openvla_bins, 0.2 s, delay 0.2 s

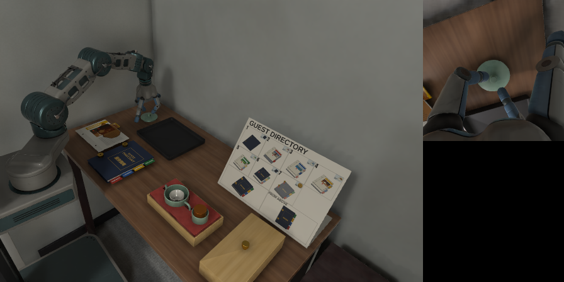R -333 -165 1583, -5 76 65, 95 24 -22, 33, tips 0 -26 157, 124 0 138, 0 25 157, -124 0 138. Base. Camera 1651, 7 -81 -59

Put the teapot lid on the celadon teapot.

128 130 130 128 128 128 51 128 128 128 128 128 128 128 128 128 128 128 128 128 128 128
